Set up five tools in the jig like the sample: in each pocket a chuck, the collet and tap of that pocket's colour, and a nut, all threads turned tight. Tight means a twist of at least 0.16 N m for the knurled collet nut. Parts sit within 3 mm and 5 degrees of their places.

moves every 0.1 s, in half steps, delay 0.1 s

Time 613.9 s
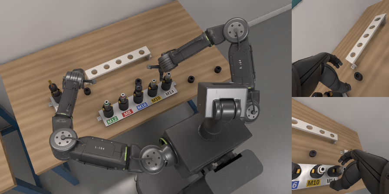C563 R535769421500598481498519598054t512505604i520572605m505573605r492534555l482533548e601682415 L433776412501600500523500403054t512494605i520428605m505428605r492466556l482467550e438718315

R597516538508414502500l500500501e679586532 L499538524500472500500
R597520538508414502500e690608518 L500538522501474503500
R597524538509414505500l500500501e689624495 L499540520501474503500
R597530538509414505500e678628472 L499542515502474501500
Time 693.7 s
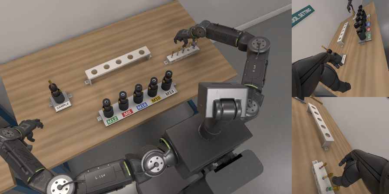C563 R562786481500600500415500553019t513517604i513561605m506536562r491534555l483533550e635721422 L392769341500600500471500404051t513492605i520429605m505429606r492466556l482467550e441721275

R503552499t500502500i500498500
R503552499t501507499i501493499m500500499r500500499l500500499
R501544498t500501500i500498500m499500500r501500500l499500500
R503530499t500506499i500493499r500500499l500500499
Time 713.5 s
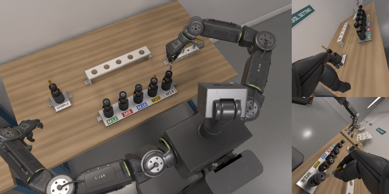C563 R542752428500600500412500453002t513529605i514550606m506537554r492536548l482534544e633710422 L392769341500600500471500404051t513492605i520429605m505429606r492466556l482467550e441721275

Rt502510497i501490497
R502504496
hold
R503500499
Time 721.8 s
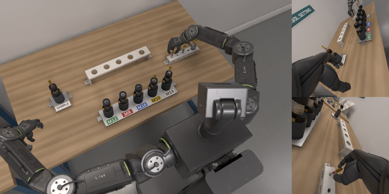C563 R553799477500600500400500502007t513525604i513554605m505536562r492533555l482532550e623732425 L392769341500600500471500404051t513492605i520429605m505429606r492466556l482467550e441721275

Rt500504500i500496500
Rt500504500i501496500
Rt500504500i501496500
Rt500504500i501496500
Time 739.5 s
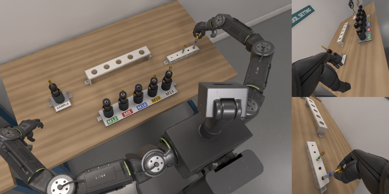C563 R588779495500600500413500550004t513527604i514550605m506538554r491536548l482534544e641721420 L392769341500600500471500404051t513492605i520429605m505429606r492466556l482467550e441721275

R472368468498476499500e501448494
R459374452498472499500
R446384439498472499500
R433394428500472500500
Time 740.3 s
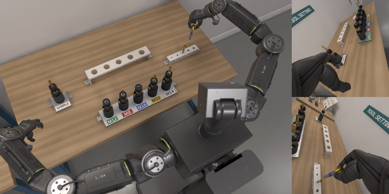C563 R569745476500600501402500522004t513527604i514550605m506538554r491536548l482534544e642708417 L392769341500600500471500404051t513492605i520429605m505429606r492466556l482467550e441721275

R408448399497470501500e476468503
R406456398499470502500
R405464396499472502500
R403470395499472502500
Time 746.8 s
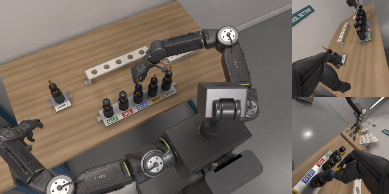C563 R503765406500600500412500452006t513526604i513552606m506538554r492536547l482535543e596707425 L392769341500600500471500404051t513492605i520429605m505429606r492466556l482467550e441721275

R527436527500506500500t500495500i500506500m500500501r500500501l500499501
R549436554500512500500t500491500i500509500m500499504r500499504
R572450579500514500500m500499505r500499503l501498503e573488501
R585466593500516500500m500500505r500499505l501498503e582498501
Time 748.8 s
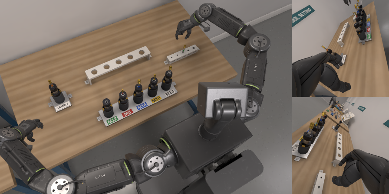C563 R563765478500600499400500494020t513516604i513562606m506537562r492534555l482533550e631719423 L392769341500600500471500404051t513492605i520429605m505429606r492466556l482467550e441721275

R544592549503514499500e480540508
R528582530501512498500e482534504
R514562512
R505542503
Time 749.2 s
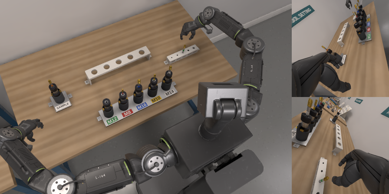C563 R570779486500600499400500502020t513516604i513562606m506537562r492534555l482533550e629724424 L392769341500600500471500404051t513492605i520429605m505429606r492466556l482467550e441721275

R503524499
R501514498
R501506498502500501500
hold
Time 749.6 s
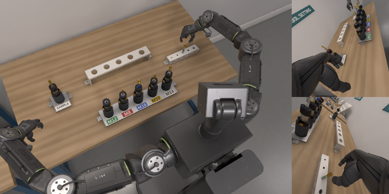C563 R570784486500600500400500503020t513516604i513562606m506537562r492534555l482533550e628726424 L392769341500600500471500404051t513492605i520429605m505429606r492466556l482467550e441721275

hold
hold
R504512497t500503500i500497500
R504528497
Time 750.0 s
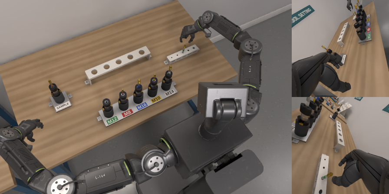C563 R570784486500600500400500503020t513517604i513562606m506537562r492534555l482533550e629726424 L392769341500600500471500404051t513492605i520429605m505429606r492466556l482467550e441721275

R504544497t500507499i500492498m500500498r500500499l500500499
R504554497t499503500i499497500m499500500r500500501l500500501
R504552497t500503499i500496499r499500500l500501500
R504544497t500499501i500501501m500500501r500500501l500500501
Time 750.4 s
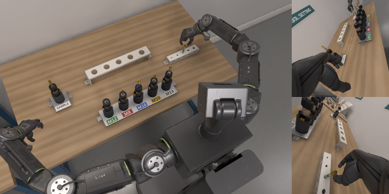C563 R570792486500600500400500503012t513522604i513557605m505537562r492534555l482533550e627730424 L392769341500600500471500404051t513492605i520429605m505429606r492466556l482467550e441721275

R503530499i500501500
hold
R501506498
R501502498
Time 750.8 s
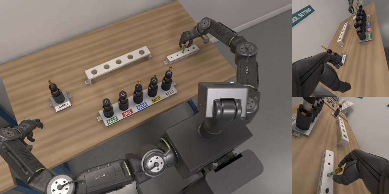C563 R571796486500600500400500503014t513521605i513558605m505537562r492534556l482533550e626733424 L392769341500600500471500404051t513492605i520429605m505429606r492466556l482467550e441721275

hold
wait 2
Rt500507499i500496500
hold
Rt500506500i500496500
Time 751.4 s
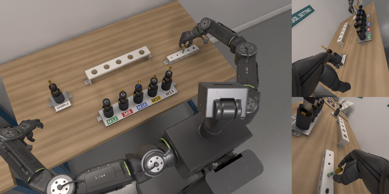C563 R570796486500600500400500503008t513525604i513555605m505537562r492534556l482533550e626733424 L392769341500600500471500404051t513492605i520429605m505429606r492466556l482467550e441721275

Rt500504500i500496500
Rt500503500i500496500
Rt500504500i500495500
Rt500504500i500495500
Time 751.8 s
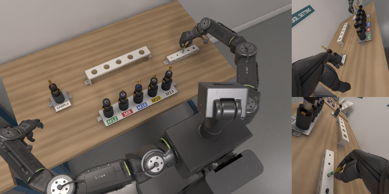C563 R570796486500600500400500503002t513529605i513551605m505537562r492534556l482533550e626733424 L392769341500600500471500404051t513492605i520429605m505429606r492466556l482467550e441721275

Rt500501500i500499500
Rt501505498i501495498m500500499r500500499l500500499
Rt501508497i502492497m500500497r500500497l501500498
Ri501492497
Rt500509497i501492497m500500497l501500498
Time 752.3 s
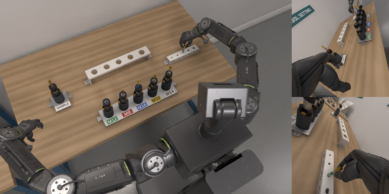C563 R571796486500600500400500503001t513530604i514550605m505537560r492534554l482533549e626733425 L392769341500600500471500404051t513492605i520429605m505429606r492466556l482467550e441721275

Rm500500497r500500498l501500498
Ri501492498r500500498
Rm500500497r500500498l500500498
hold
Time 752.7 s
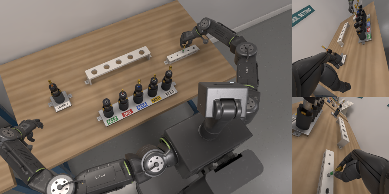C563 R570796486500600500400500503000t512530604i513550605m505537557r492534552l483533547e626733424 L392769341500600500471500404051t513492605i520429605m505429606r492466556l482467550e441721275

Rt501508498m500500498r500500498l500500498
R504490497
R504482497
R502464496m500500498r500501498l500501499
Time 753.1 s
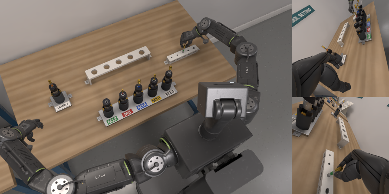C563 R571795486500600500400500503001t512530604i513549606m506537555r492533550l482533545e627732424 L392769341500600500471500404051t513492605i520429605m505429606r492466556l482467550e441721275

R501446498e506470501
R499414497500498500500e509456500
R495386493500496500500t501507498i501493498r499501499l500501499e511446501
R481372479500492500500t501505499i501495499m500500501r499501500l500501500e510442498
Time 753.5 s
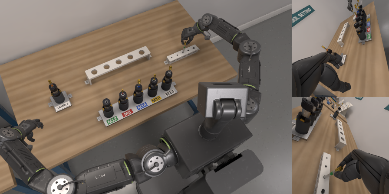C563 R570784486500600500400500502001t513530605i513550606m506537553r492535548l482534544e629726424 L392769341500600500471500404051t513492605i520429605m505429606r492466556l482467550e441721275

R467370463500490500500m500500503r500501501l500500501e507440499
R448382447497488501500i501495498r500500502e502444496
R433394432497488501500t501506498i501494498
R421408422497486501500t501509497i501491497
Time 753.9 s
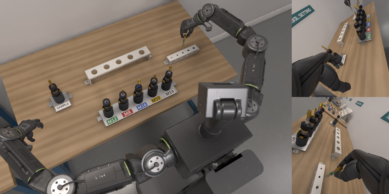C563 R563764479500600500400500496001t513530605i513550606m506537556r492535550l482534545e631717423 L392769341500600500471500404051t513492605i520429605m505429606r492466556l482467550e441721275

R414420414500486500500m500500499r500500499
R408432408500486500500t501510497i502490497r500501499l500501499e477462502
R404442406500486500500i502490497m500500498r500501498e470462502
R403450404499486502500e459464506
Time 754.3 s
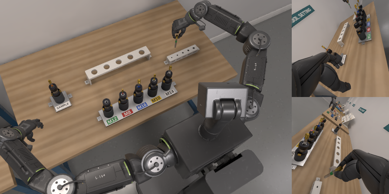C563 R548752465501600501401501488000t513531605i514549606m506537555r492536549l482535544e628710423 L392769341500600500471500404051t513492605i520429605m505429606r492466556l482467550e441721275

R400456402499486502500e455468504
R400464402499486502500e445470506
R400468402499488502500e439470505
R399472399499488502500
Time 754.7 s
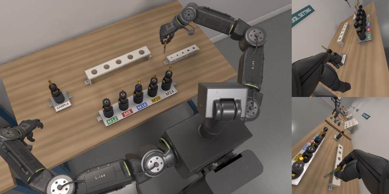C563 R531746449500600501402501481000t513531605i514549606m506537554r492536548l482535544e620705424 L392769341500600500471500404051t513492605i520429605m505429606r492466556l482467550e441721275

R399476399499486502500
R399480399499486502500
R399484399499486502500e412476496
R397488398499488502500e408476491
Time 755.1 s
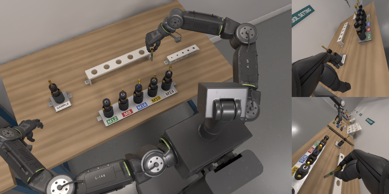C563 R514743433500600500404500473000t513531605i514549606m506537554r492536548l482535544e608701424 L392769341500600500471500404051t513492605i520429605m505429606r492466556l482467550e441721275

R398490396500488500500e402478486
R398494396500488500500e399484482
R397496398499486502500e393488477
R397500398499486502500e391494472
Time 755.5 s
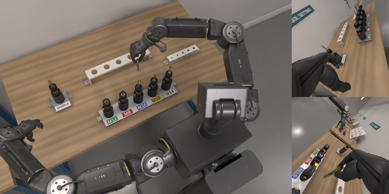C563 R496742416501600500406501467000t513531605i514549606m506537554r492536548l482535544e592697422 L392769341500600500471500404051t513492605i520429605m505429606r492466556l482467550e441721275

R399504399499486502500e389500466
R399510399499486502500e388506459
R399516399499488502500e388512452
R398526401501488503500
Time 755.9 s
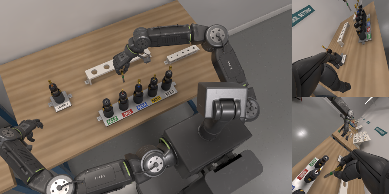C563 R479743400501600500409501459000t513531605i514549606m506537554r492536548l482535544e574697415 L392769341500600500471500404051t513492605i520429605m505429606r492466556l482467550e441721275

R404534406501488503500e394544448
R424544423501488503500e411560459
R448550444e438564473
R472546470e462558487
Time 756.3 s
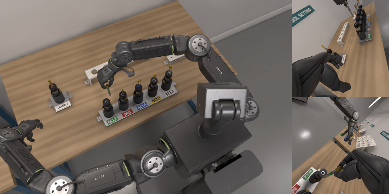C563 R465750387501600500412501453000t513531605i514549606m506537554r492536548l482535544e559705408 L391769341500600500471500404051t513492605i520429605m505429606r492466556l482467550e441721275

R489536486501498503500e479546496
R498522495e491532500
R503512499e493524501
hold
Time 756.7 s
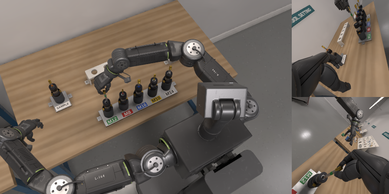C563 R463755385500600500412500453000t513531605i514549606m506537554r492536548l482535544e557710408 L392769341500600500471500404051t513492605i520429605m505429606r492466556l482467550e441721275

hold
Rt502508498i501491497
Rt501505499i500494498m500500501r500500501
Rm500500502l501499501
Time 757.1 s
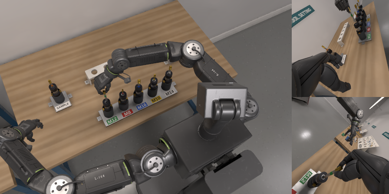C563 R463755385500600500412500453001t514530605i514549606m506537554r492536548l482535544e557711409 L392769341500600500471500404051t513492605i520429605m505429606r492466556l482467550e441721275

R504498497t501506498r500499502
Rm500500502l501499502
hold
hold
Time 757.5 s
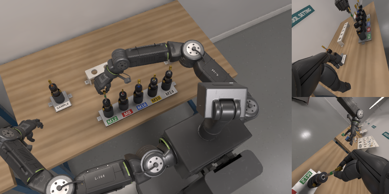C563 R463755385500600500412500453001t514530605i513549606m506537556r492535550l482534546e557711409 L392769341500600500471500404051t513492605i520429605m505429606r492466556l482467550e441721275

R504504497
R504510497
R504516497
R503518499
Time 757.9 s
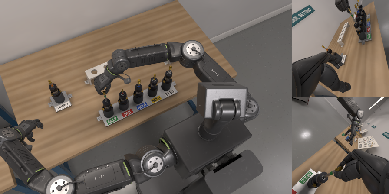C563 R463756385500600500412500453001t514530605i513549606m506537557r492535550l482534546e557712409 L392769341500600500471500404051t513492605i520429605m505429606r492466556l482467550e441721275

R503516499
R503512499
R503508499
R504506497
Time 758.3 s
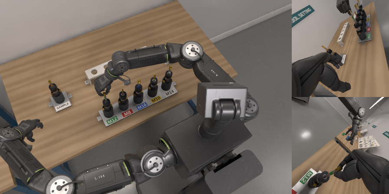C563 R463759385500600500412500453001t514530605i513549606m506537557r492535550l482534546e557713409 L392769341500600500471500404051t513492605i520429605m505429606r492466556l482467550e441721275

hold
hold
Rt499506498r500500501
hold
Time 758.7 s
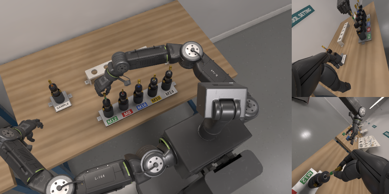C563 R463759385500600500412500453001t514530605i513549606m506537557r492535550l482534546e557714409 L392769341500600500471500404051t513492605i520429605m505429606r492466556l482467550e441721275

hold
R504502500
R504508500
R504514500
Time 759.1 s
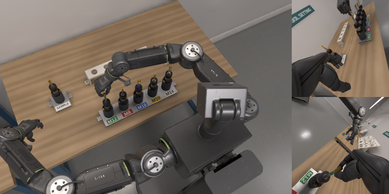C563 R463760385500600500412500453001t513530605i513549606m506537557r492535551l482534546e557714409 L392769341500600500471500404051t513492605i520429605m505429606r492466556l482467550e441721275

R504518500
R504522500e496528500
R504524500e497534501
R504524500e496532500
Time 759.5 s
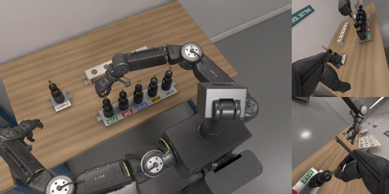C563 R463764385500600500412500452001t513530605i513549606m506537557r492535551l482534546e557717409 L392769341500600500471500404051t513492605i520429605m505429606r492466556l482467550e441721275

R504524500e498520499
R505518498e498514499
R505514498
hold
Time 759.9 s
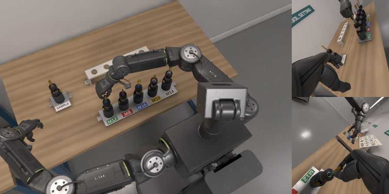C563 R464767385500600500412500453001t513530605i513549606m506537557r492535551l482534546e557720410 L392769341500600500471500404051t513492605i520429605m505429606r492466556l482467550e441721275

hold
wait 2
Rt501505499i501495499
R503498499500498500500t500502500i500498500
R503496499t500499500i500501500
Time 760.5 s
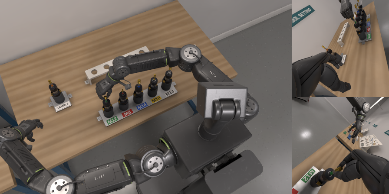C563 R464768385500600500412500452001t513529605i513550606m506537557r492535551l482534546e557721410 L392769341500600500471500404051t513492605i520429605m505429606r492466556l482467550e441721275

R503492499500500500500t500499500
R503476499t500498499i500502499
R504458500t500498500i500503500
R505444498t500494500i499506500m500500501r500500501l500500501
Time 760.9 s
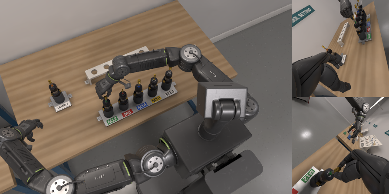C563 R463765385500600500412500452004t512527605i513552605m506537557r492535551l482534546e557719410 L392769341500600500471500404051t513492605i520429605m505429606r492466556l482467550e441721275

R505440498m500499503r500500502
R504456497r500499503l500499502
R503472499i500501500m500499503l500499502
Rr500499502l500499502
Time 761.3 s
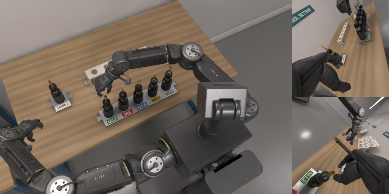C563 R464757385500600500412500452011t512522605i512556606m506536560r492534554l482533548e557716409 L392769341500600500471500404051t513492605i520429605m505429606r492466556l482467550e441721275

Rm499500502
Rr500500501l500500501
hold
Rt500499500i500501500m500500501
Rt500492501i500510501m500501510
Rt500481501i501520501m499511529
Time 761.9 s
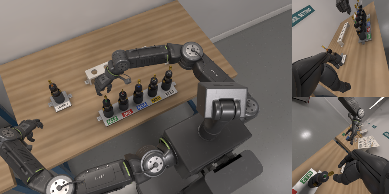C563 R464757385500600500412500452012t512522605i513557606m505536562r492534555l482532550e557716409 L392769341500600500471500404051t513492605i520429605m505429606r492466556l482467550e441721275

Rt500473499i504527499m498537540
Rt500475497i507523497m498549532
Rm501538514
Rm502523502
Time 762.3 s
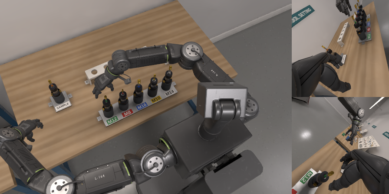C563 R464757385500600500412500452073t512494604i518586605m503575605r492534555l482532550e557716409 L392769341500600500471500404051t513492605i520429605m505429606r492466556l482467550e441721275

hold
hold
hold
hold
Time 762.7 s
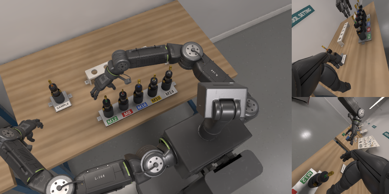C563 R464757385500600500412500452080t512490603i520589604m505589605r492534555l482532550e557716409 L392769341500600500471500404051t513492605i520429605m505429606r492466556l482467550e441721275

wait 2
R521482508496500498500t500512502i500490502m500495500
R539466520495498497500t500517502i500484502m500489500e529484519
R570452535491496495500t500517501i500485501m500488500e553480536
R594450550489496495500t500511500i500489500m500488500e570484547
R611458559488494494500t500503500i500497500m500489500e586492552
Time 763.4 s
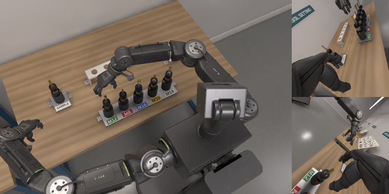C563 R470752389501600497413500451057t512506605i520573606m505578605r492534555l482532550e565713415 L391769341500600500471500404051t513492605i520429605m505429606r492466556l482467550e441721275

R620468563487494491500t500502500i500496500m500495500
R624478565487494491500i500501500
R624488565485494490500t500506500i500499500m500500499
R624500565485494490500t500501500i500499500m500498500
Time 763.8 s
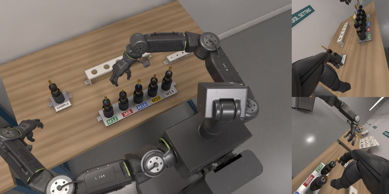C563 R489747399505599490414499449049t512509605i520570606m505571605r492534555l482532550e581714423 L392769341500600500471500404051t513492605i520429605m505429606r492466556l482467550e441721275

R624512565485494490500t500503500e598522527
R624526565488494489500t500498500e597510520
R619542561488494489500m500499500e594512514
R605564553488494489500e576526509
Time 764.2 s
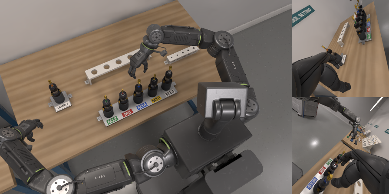C563 R508749410510598483415500447045t512511605i520569606m505569605r492534555l482532550e598717427 L392769341500600500471500404051t513492605i520429605m505429606r492466556l482467550e441721275

R587588544487494491500e560536506
R559610530488494492500e530538502
R534622517e511544501
R517614506
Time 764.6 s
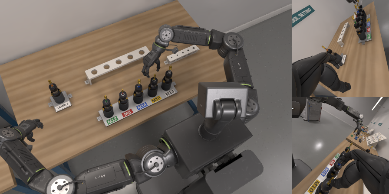C563 R521763416515596477417499444046t512510605i520569606m505569605r492534555l482532550e605723428 L392769341500600500471500404051t513492605i520429605m505429606r492466556l482467550e441721275

R508596502
R505568498
R505546498
R503524499
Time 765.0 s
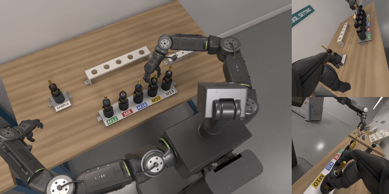C563 R522779417516596476418500443046t512510605i520569606m505569605r492534555l482532550e605729428 L392769341500600500471500404051t513492605i520429605m505429606r492466556l482467550e441721275

R503512499
R503504499500500500500
hold
hold
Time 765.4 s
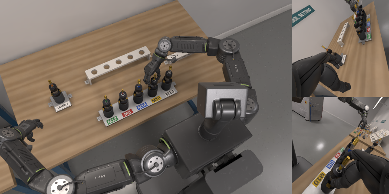C563 R522781417517596476418500443046t512510605i520569606m505569605r492534555l482532550e605730427 L392769341500600500471500404051t513492605i520429605m505429606r492466556l482467550e441721275

hold
Rt500505500i500496500m500495500
hold
R503498499500502500500i500495500m500495500
Rt500504500i500495500m500495500
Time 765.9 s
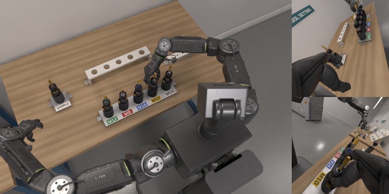C563 R522781417517596476417500444038t512513605i520565606m505564605r492534555l482532550e605730427 L392769341500600500471500404051t513492605i520429605m505429606r492466556l482467550e441721275

R503498499500504500500t500499500i500494500m500495500
R503500499500506500500i500494500m500495500
R503500499500514500500i500494500m500495500
R504500500500530500500i500493500m501500500
